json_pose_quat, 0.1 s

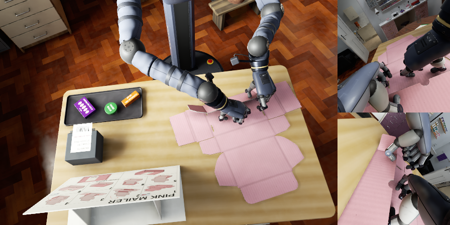R 640 -4 0, 19 -3 -98, 24 97 2, 29, tips 14 17 107, 16 77 108, 6 44 74, -10 40 66, -21 39 59. L 616 85 36, 16 -21 -97, -99 -10 -14, 30, tips 16 -15 107, 16 -77 108, 6 -44 74, -10 -40 66, -21 -39 60. Camera 1003 -281 943, -45 4 -89, 28 95 -10
{"right": {"position": [0.640, -0.004, 0.000], "rotation": [0.097, 0.121, 0.988, -0.002], "gripper": 0.029, "thumb": [0.014, 0.017, 0.107], "index": [0.016, 0.077, 0.108], "middle": [0.006, 0.044, 0.074], "ring": [-0.010, 0.040, 0.066], "little": [-0.021, 0.039, 0.059]}, "left": {"position": [0.616, 0.085, 0.036], "rotation": [0.023, 0.730, -0.671, 0.128], "gripper": 0.030, "thumb": [0.016, -0.015, 0.107], "index": [0.016, -0.077, 0.108], "middle": [0.006, -0.044, 0.074], "ring": [-0.010, -0.040, 0.066], "little": [-0.021, -0.039, 0.060]}}

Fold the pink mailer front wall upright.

{"right": {"position": [0.631, -0.006, -0.013], "rotation": [0.088, 0.118, 0.989, -0.009], "gripper": 0.032, "thumb": [0.021, 0.014, 0.110], "index": [0.016, 0.079, 0.110]}, "left": {"position": [0.614, 0.090, 0.025], "rotation": [0.025, 0.733, -0.669, 0.119], "gripper": 0.027, "thumb": [0.014, -0.018, 0.105], "middle": [0.006, -0.044, 0.075], "little": [-0.022, -0.039, 0.060]}}
